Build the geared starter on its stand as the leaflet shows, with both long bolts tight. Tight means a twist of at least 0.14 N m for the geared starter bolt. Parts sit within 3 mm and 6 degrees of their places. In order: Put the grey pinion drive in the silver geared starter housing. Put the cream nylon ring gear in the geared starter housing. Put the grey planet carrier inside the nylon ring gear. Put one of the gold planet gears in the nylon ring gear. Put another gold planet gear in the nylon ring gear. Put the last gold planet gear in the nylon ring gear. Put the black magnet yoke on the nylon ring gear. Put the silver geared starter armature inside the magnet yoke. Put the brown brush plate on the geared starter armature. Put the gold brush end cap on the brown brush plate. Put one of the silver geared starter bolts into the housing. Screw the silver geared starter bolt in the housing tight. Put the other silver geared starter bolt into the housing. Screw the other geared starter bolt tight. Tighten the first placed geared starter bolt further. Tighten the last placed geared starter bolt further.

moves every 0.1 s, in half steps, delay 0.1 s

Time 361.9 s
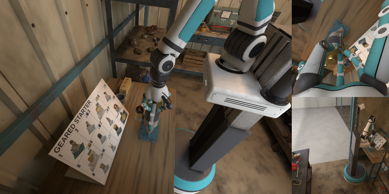C544 R518621357500600500407500538020t500482646i613463629m510515646r490515646l387464629e570473379

R503498501500396500500
R501498502500396500500
R501498502500396500500
R503498501500396500500
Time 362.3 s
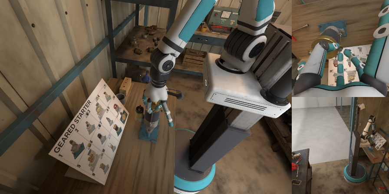C544 R518621357500600500408500462020t500482646i613463629m510515646r490515646l387464629e570473379

R503498501500396500500
R503498501500396500500
R501498502500396500500
R503498501500396500500
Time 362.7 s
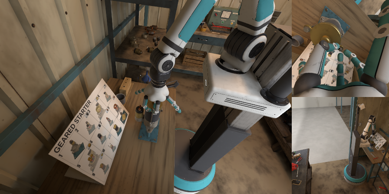C544 R518621357500600500471500404020t500482646i613463629m510515646r490515646l387464629e570473379

R503500503500396500500
R503500503500396500500
R503498501500398500500
R503498501498398501500
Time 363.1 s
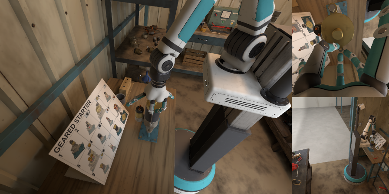C544 R518621357501600500538500407020t500482646i613463629m510515646r490515646l387464629e570473379

R503498501498396501500
R501498502501396502500
R501498502501396502500
R503498501500396500500
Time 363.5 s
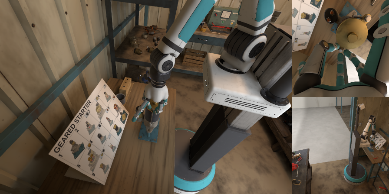C544 R518621357500600500592500460020t500482646i613463629m510515646r490515646l387464629e570473379

R503500501500410500500
R503502501500448500500
R503504503
hold
